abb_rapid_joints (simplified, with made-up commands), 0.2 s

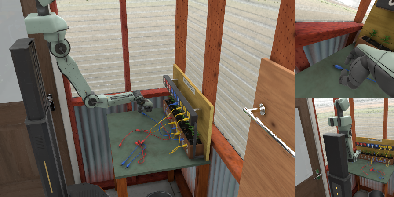R joints -14 15 72 27 -55 -13, 615 250 47, -15 29 -94, 91 42 -1, 11, tips 22 35 129, 23 78 131, 8 53 90, -13 48 80. Torso joints 832. Base. Camera 287 -1622 1121, 17 88 -45, 98 -20 -2
MoveAbsJ [-13.8,14.8,72.4,26.7,-55.4,-13.1], v10, fine, tool0;
g_MoveTo 11.2;
Set_thumb [22.1,35.0,128.6];
Set_index [23.4,78.0,130.7];
Set_middle [8.2,52.6,89.8];
Set_ring [-13.3,48.1,79.5];
Set_torso [832.1];
Set_base [0.0,0.0,0.0];

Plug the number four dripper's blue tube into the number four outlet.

MoveAbsJ [-14.3,14.8,69.8,28.8,-52.6,-15.7], v80, fine, tool0;
g_MoveTo 11.4;
Set_thumb [21.8,34.2,128.7];
Set_index [23.6,78.8,131.0];
Set_middle [8.2,52.7,89.1];
Set_ring [-13.3,48.1,79.6];
Set_base [-0.1,0.0,0.0];
